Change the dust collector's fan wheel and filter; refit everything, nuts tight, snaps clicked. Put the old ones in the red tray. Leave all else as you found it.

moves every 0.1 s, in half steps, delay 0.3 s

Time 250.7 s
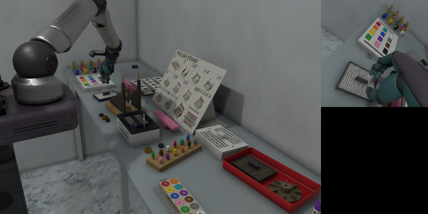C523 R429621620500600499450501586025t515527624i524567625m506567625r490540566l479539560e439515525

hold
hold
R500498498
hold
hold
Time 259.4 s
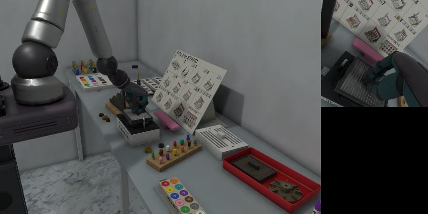C523 R477618521501600501590498544005t515536624i523556626m506556625r490543556l478542551e430482502

R500514498
hold
hold
hold
Rt500508497i499496498m500496498
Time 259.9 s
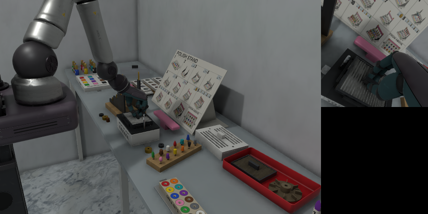C523 R477622521501600502590498544005t515536624i523556626m506556625r490543556l478542551e433486505

Rt500501500i500499500m500499500
Rt500498500i500502500m500502500
Rt500496500i500504500m500504500
Rt500491500i500511500m500511500r500499502l500499501
Ri500510500m500510500r500497503l501497503
Rt500496500i500506500m500506500r500499505l500499504
Rr500499503l500499503
Rr500500502l500500506
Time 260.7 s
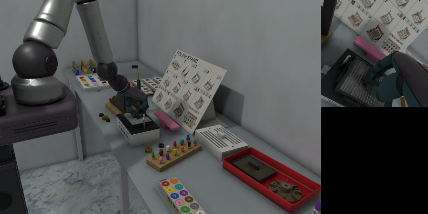C523 R477622521502600502590498544014t515531624i523560625m507560625r490543556l478542551e433486505

Rr500501504
Rr500500504
hold
hold
R500478498r500499501
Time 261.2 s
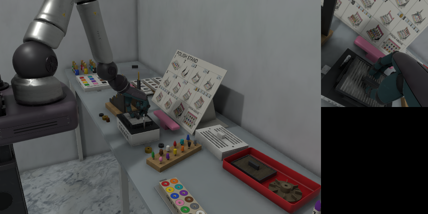C523 R477622521502600502590498544025t515527624i523567626m507566625r490541562l478539558e433486505

R505456497t500498500i500502500m500502500r500499501
R529440489r500499501
R559440479r500500501
R594460469500502500500
R617480465
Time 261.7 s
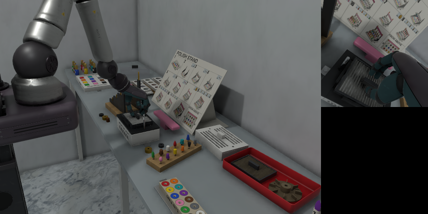C523 R478620521502600502590498544025t515527624i523567625m507567625r490540565l478540559e432484503

R628498461
R632504460
R632506458500502500500
R630506458
R630506458498502502500
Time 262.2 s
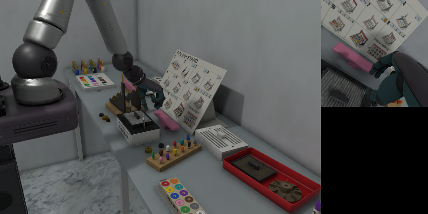C523 R495612516501600502590498544028t515525624i523568626m507568625r490540566l478540559e442479492

R630508458
R632506458
R632506458500502500500
R632506458
R630506460
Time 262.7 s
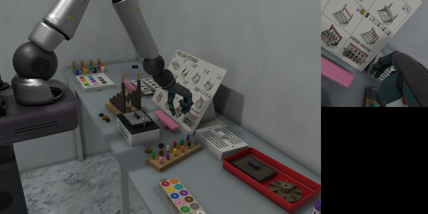C523 R522614509500600501590499543028t515525624i523568626m507568625r490540566l478540559e461484480

R626510461500502500500
R615516465
R583528473
R548536483l501499500
R520528494
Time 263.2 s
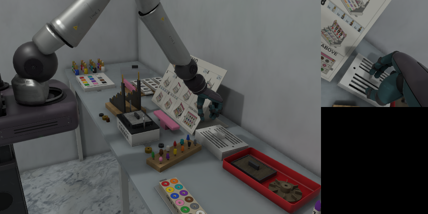C523 R549616501500600500591500542028t515525624i523568626m507568625r490540566l478540559e478493464

R504516499
hold
R498500500
hold
hold
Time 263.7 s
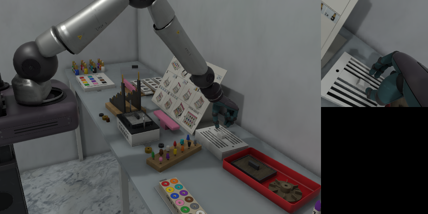C523 R560622497500600500591500542028t515525624i523568626m507568625r490540566l479539559e486502458

hold
hold
hold
R498500502
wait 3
R498498498
hold
R498506498
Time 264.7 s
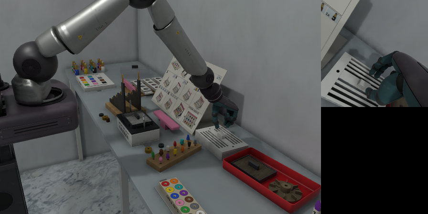C523 R560622498500600500591500542028t515525624i523568626m507568625r490540566l479539559e486502459

R498520498
R498534498
R498542498
R498542500
R496536499
R498526500
hold
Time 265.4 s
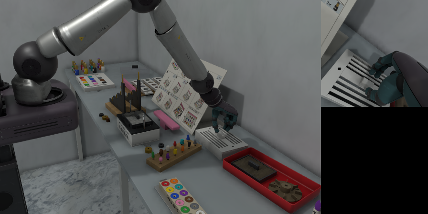C523 R560627497500600500591500542028t515525624i523568626m507568625r490540566l479539559e488505460

hold
hold
Rt500505500i500495500m500495500
hold
Ri500494500m500495500
Rt500504500i500494500m500494500
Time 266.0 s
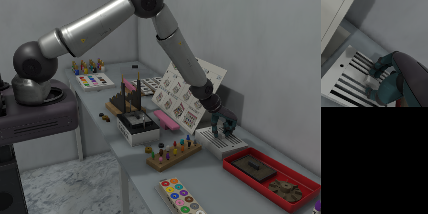C523 R560632497500600500591500542028t515525624i523568626m507568625r490540566l479539559e489508461

Rt500504500i500494500m500495500
Ri500494500m500494500
Rt500504500i500494500m500494500
Rt500501500i500498500m500499500
Rt501509497i499496498m499497498r500500499
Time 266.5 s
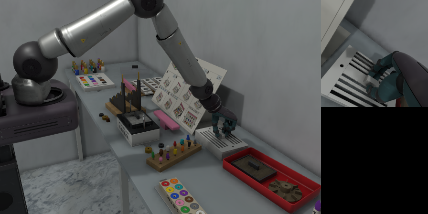C523 R560632497500600500591500542014t515531624i524560626m507560626r490540566l479539559e489508461

Rt502517494i499493497m499494496r500500497l500500498
Rt502521492i498491496m499491495l501500497
Ri498490496r500500497
R498498500i498489496m499490496r500500497l501501497
Rr500500497
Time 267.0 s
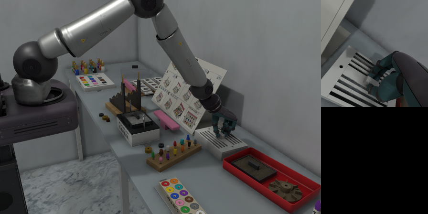C523 R560632497500600500591500542009t515533624i524557626m506558625r490540564l479539558e489508461

Rr500500497l500500498
Rr500500497l500500498
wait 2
R498480498t502520493r499501498l500501498
R498458498
R498434498
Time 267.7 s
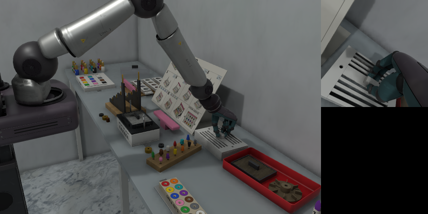C523 R560632497500600500591500542009t515533624i524557626m506557625r491540559l479540553e489508461

R498418500
R498412500r500502499l500501499
R500408500
R498408500
R498408500
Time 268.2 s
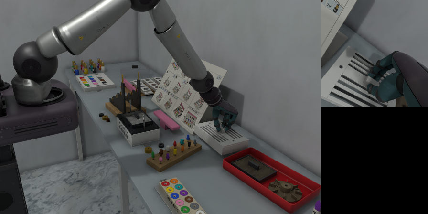C523 R560624497500600500591500542009t515533624i524557626m506557626r490541557l479541552e486503459

R496408499
R494406501
R485394503
R472386507
R442396515
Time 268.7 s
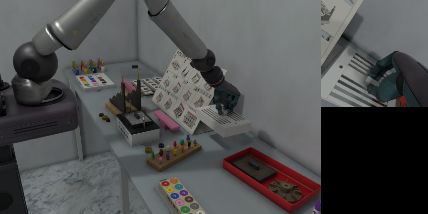C523 R560605497500600500591500542009t515533624i524557626m506557626r490542556l478541551e479492454

R412420524
R384452531
R369476536
R362490539
R360496538
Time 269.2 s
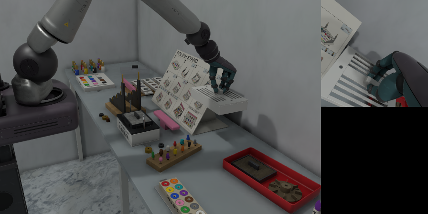C523 R553585499500600500591500542009t515533624i524557626m506557626r490542556l478541551e466480452

R361498536
R361498536500498500500
R361498536e397474537
R363498537e399478529
R371498536e406484521
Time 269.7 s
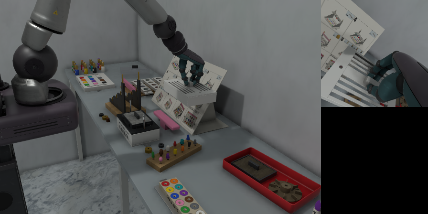C523 R525582507500600500591500542009t515533624i524557626m506557626r490542556l478541551e446469461

R379498534e411488516
R388500531
R390504530
R393508528
R412532524
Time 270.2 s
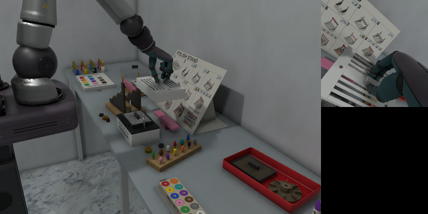C523 R499582515501600500591499542009t515533624i524557626m506557626r490542556l478541551e426465467

R436560516500498502500
R460584509e403570667
R479594504e396604694
R491590502e408622682
R500578498e440616643
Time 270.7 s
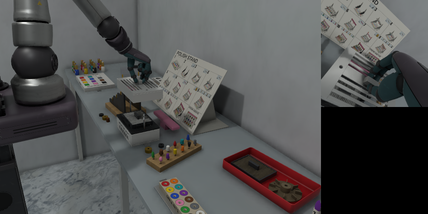C523 R480586520500600500591500542009t515533624i524557626m506557626r490542556l478541551e411466474

R503560496502500498500e465590597
R503536494
R501516496
hold
hold
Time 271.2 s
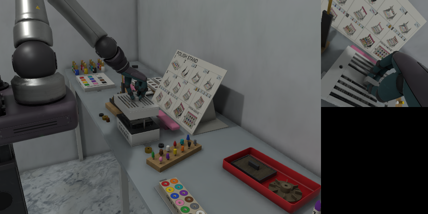C523 R477604521500600500590501543009t515533624i524557626m506557626r490542556l478541551e395487507

hold
R500506500500504498500i497489496m500490495
R502514500499506494500
R502520500
R502522498
R500526498
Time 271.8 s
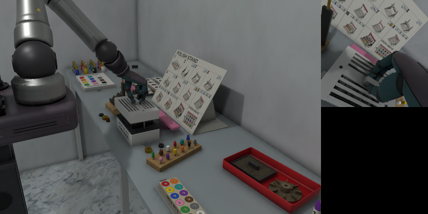C523 R477607521500600500590500543009t515533624i524557626m506557626r490542556l478541551e394490510

R501530496
R500524498
R500514498
hold
hold
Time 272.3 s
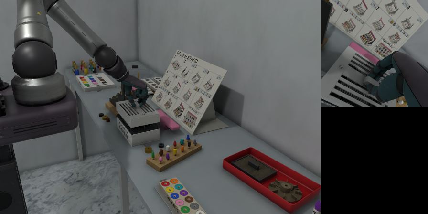C523 R478612521503600500591498541009t515533624i523557626m506557625r490542556l478541551e391499516

R498498498
hold
R498500498502500500500
R499502496504498501500
R501504496
R501506496
R500508498
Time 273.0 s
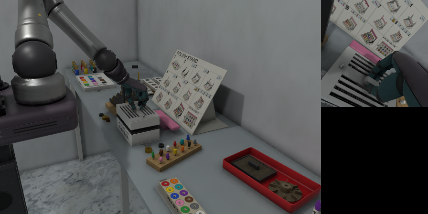C523 R477614521503600500591498541009t515533624i523557626m506557625r490542556l478541551e390501518

R498510498
R498508498
hold
hold
hold
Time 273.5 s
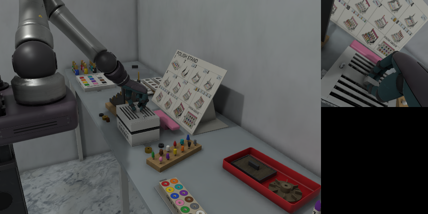C523 R478615521502600501591497541009t515533624i523557626m506557625r490542556l478541551e391504520

hold
hold
R501500496
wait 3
Rt502515496i499492497m499493497
Rt500505499i500497499m500498499
Rt500499500i500501500m500501500
Rt500497500i499503500m500503500
Rt500495500i500505500m500505500
Rt500491499i500512499m500512499r500500503l500500503
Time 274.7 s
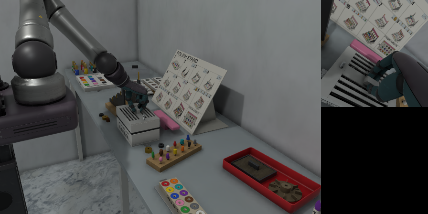C523 R478616521502600501591497541009t515533624i523557626m506557626r490542556l478541551e391505521

Rt501494500i501509500m500509500r500499504l500499503
Rt501497500m500505500r500500505l501498506
Rr500500504l500499503
Rt500501500r500500504
Rr500500502l500500502
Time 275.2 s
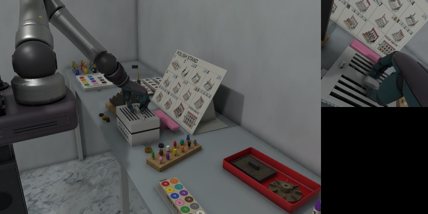C523 R478616521502600501591497541028t515525624i523567625m506568625r490542559l478541553e391505521

Rr500500502
hold
Rr500499501l500500502
Rr500499501
R498488498
R498466498r500499501l501499501e499464475
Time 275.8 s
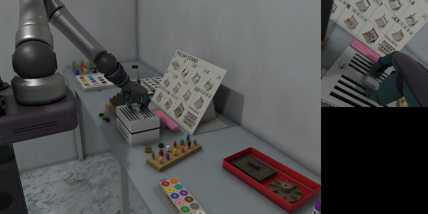C523 R478616521502600501591497541029t515525624i524569626m506568625r490542564l478540558e391505521

R487446504500496500500t500499500m500501500e491434451
R467432514500492500500
R437444529500486500500
R409468542500480500500
R390498552500476502500
R381520557500474502500
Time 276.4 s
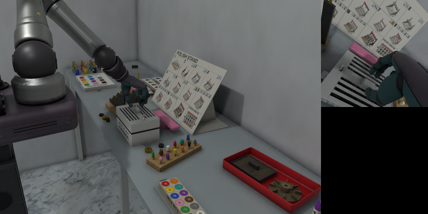C523 R476610522502600501590497543029t515524624i524569626m506569625r490540566l479539560e389497515

R386534562500474502500e419530476
R395542569500474502500e427544490
R409548582498474502500
R421550595500474502500
R431552603500474502500
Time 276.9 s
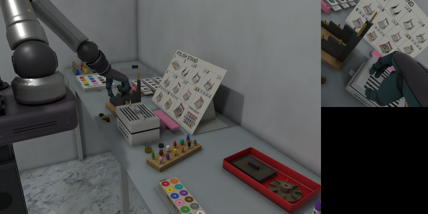C523 R455608532502600501582498557030t515524624i524569626m506569625r490540566l479539560e376492503

R435552608500474502500
R442556601500476502500
R449566588500480500500e484568540
R463572564500484500500e476580538
R479568537e472582531
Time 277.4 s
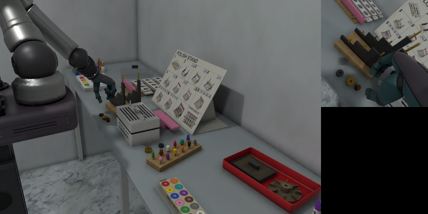C523 R439619551501600500571499571030t515524624i524569626m506569625r490540566l479539560e368501506

R491552515
hold
R500512498
hold
hold
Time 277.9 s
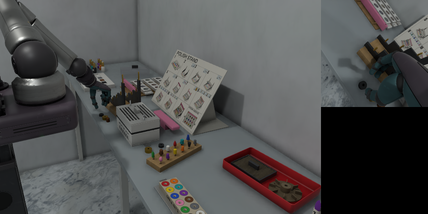C523 R431632564500600500563500578030t515524624i524569626m506569625r490540566l479539560e365514513

hold
R500510498
R501522496
R501530496
R501532496
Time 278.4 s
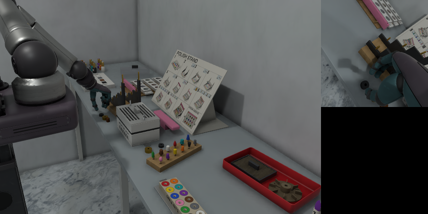C523 R431634564500600500563500578030t515524624i524569626m506569625r490540566l479539560e364517513

R500530498
R500528498
R500518498
R500510498
hold
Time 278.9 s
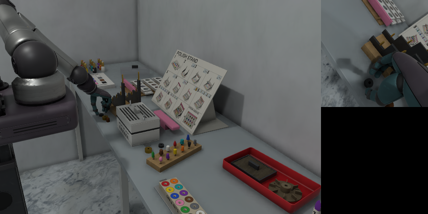C523 R431640564500600500563500578030t515524624i524569626m506569625r490540566l479539560e362523515

Rt500504500i500494500m500495500
hold
Ri500494500m500495500
Rt500504501i500494500m500495500
Ri500494500m500495500
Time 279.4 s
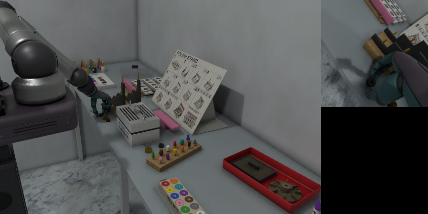C523 R431642564500600500563500578026t515526624i524566626m506567626r490540566l479539560e362526515

Rt500504500i500493500m500495500
Rt500501499i500493499m500494499
Rt500506498i499497499m500498499l500500499
Rt501511497i499497498m500498498r500500497l500500498
Ri499499499l501500497
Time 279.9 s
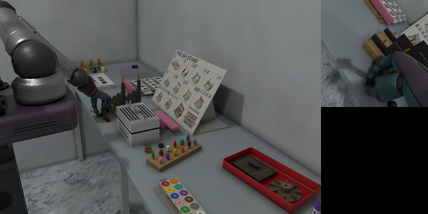C523 R431642564500600500563500578015t515529625i524558626m506561626r490540566l479539560e362526515

Ri499497499m500497499r500500497
Rt501509498r500500497l501501497
hold
hold
R500482498i499495498m499495498r500500497l500500498
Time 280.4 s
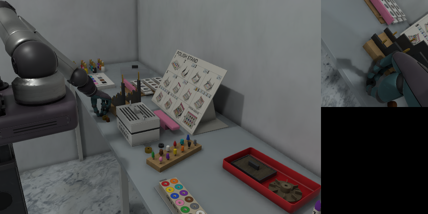C523 R431642564500600500563500578014t515531624i524559626m507561626r490540563l479539557e362526515

R500462498
R500440498
R501428494r500501499l500501499e523418478
R505422487500502500500e526412472
R511420474500506500500e527412466
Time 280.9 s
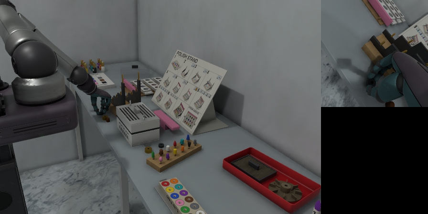C523 R431638564500600500563500578014t515530624i524558626m506561626r490540559l479540554e362523515

R524426448500514500500r499501499l500501499e522418461
R535432421500520500500e516428458
R544440400500526502500e510438457
R551442394500528500500e514442458
R567444405500530500500e534440470
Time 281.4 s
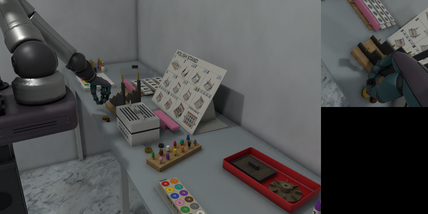C523 R433623559500600500566500575014t515530624i524558626m506560626r490541558l478541553e367506509

R584444424500532500500e561436481
R603446451500532500500e591434493
R615450471500532500500e612436499
R619460484500530500500e617448506
R610472491498526500500e606466512
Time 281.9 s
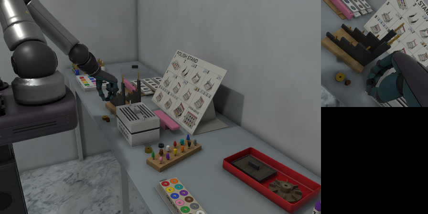C523 R446611541500600501580500560014t515530624i524558626m506560626r490542557l478541552e372494502

R581498493498520500500e566496525
R550518495
R521522498
R507514497
hold
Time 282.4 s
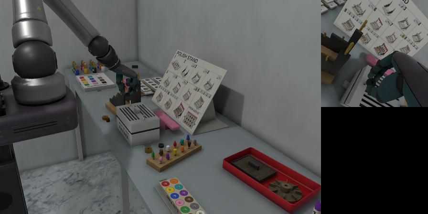C523 R467606538500600500590500544014t515530624i524558626m506560626r490542557l478541552e393484503

hold
hold
hold
R500506500502500500500
R500514500502500498500
R500520500
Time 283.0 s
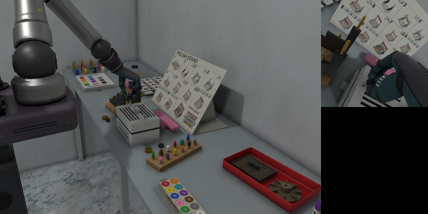C523 R469608538500600500590500543014t515530624i524558626m506560626r490542557l478541552e393488507

R500522500
R500524498
R500526498
R498526498
R498524498
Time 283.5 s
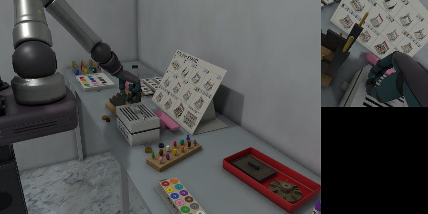C523 R469612539501600500590499543014t515530624i524558626m506560626r490542557l478541552e390492511

R498518498
hold
hold
hold
Rt500506498i500497499m500496498r500501500
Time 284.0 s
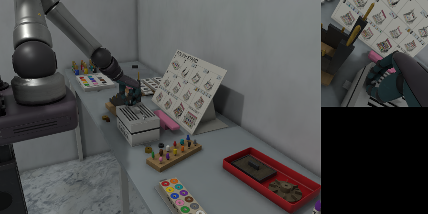C523 R469617539501600500590499543014t515530624i524558626m506560625r490542557l478541552e388498515

Rt500502500i500499500m500499500r500501500
Rt500499500i500501500m500501500r500499500
Rt500497500i500503500m500504500r500499500
Rt500495500i500505500m500505500
Rt500492500i500511500m500509500r500500503l500500502
Rt500492500i500509500m500506500r500500504l500500503
Rr500499503l500500504
